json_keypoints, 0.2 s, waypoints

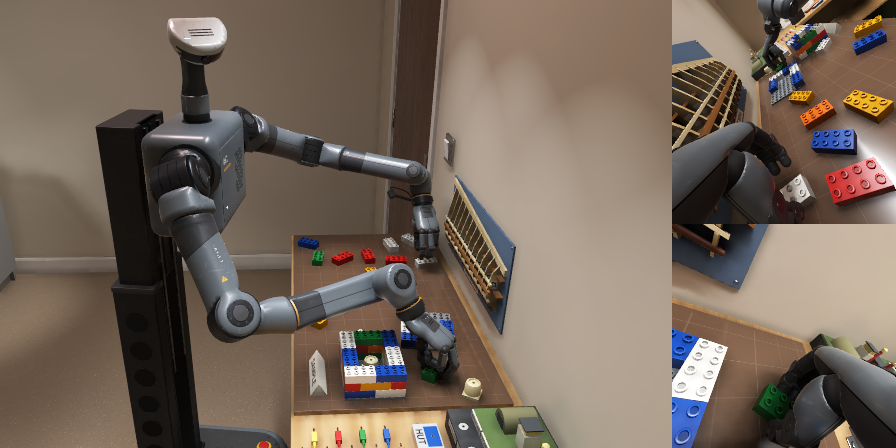R 623 -232 31, -1 0 -100, 90 -43 0, 30, tips 16 23 124, 26 69 125, 6 70 125, -13 40 66. L 619 285 66, 2 0 -100, -28 96 -1, 43, tips 16 -17 124, 26 -76 125, 6 -76 124, -13 -40 66. Base. Camera 477 -1283 825, -7 91 -40, 100 8 2
{"right": {"points": [624.1, -231.8, 151.0, 601.1, -221.4, 31.1, 645.7, -242.8, 30.9], "thumb": [16.3, 23.5, 124.0], "index": [25.6, 69.5, 125.2], "middle": [5.6, 69.5, 125.2], "ring": [-13.1, 40.1, 66.4]}, "left": {"points": [617.3, 285.5, 186.0, 610.4, 315.2, 65.7, 627.9, 255.0, 66.2], "thumb": [16.4, -16.9, 123.6], "index": [26.2, -76.1, 124.6], "middle": [5.6, -76.0, 124.4], "ring": [-13.1, -40.4, 66.3]}, "base": [0.0, 0.0, 0.000]}

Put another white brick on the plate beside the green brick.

{"right": {"points": [625.0, -231.8, 149.9, 608.3, -225.1, 30.1, 638.0, -239.7, 29.7], "thumb": [17.4, 31.8, 122.8], "index": [25.6, 64.6, 124.0], "middle": [5.6, 64.8, 123.9], "ring": [-13.1, 40.1, 64.0]}, "left": {"points": [617.2, 285.4, 186.0, 610.1, 314.5, 65.6, 628.4, 254.9, 66.3], "thumb": [16.5, -17.0, 123.6], "index": [26.3, -76.0, 124.6], "middle": [5.6, -75.8, 124.4], "ring": [-13.3, -40.6, 65.3]}, "base": [-0.1, 0.0, -0.001]}
